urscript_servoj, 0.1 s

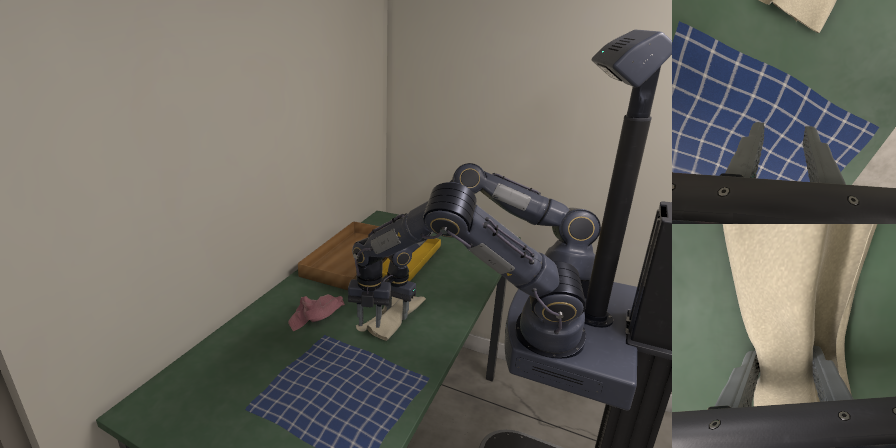R joints -17 74 6 72 -35 46 -42, 531 22 17, 0 0 -100, 100 -3 0, 47. L joints 17 41 16 92 -39 53 -51, 509 263 141, 0 0 -100, -95 -32 0, 37. Torso joints 584. Base. Camera 7 1233 922, 48 -78 -40, -86 -51 -4
servoj([-0.2981, 1.2912, 0.1056, 1.2596, -0.6180, 0.8082, -0.7296]) # right
rq_move(146) # right
servoj([0.2959, 0.7120, 0.2776, 1.6142, -0.6846, 0.9199, -0.8835]) # left
rq_move(170) # left
set_torso([0.584])
set_base([0.000, 0.000, 0.0000])

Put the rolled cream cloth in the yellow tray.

servoj([-0.2979, 1.2688, 0.1149, 1.2641, -0.6088, 0.8320, -0.7380]) # right
rq_move(169) # right
set_base([0.000, 0.000, 0.0001])
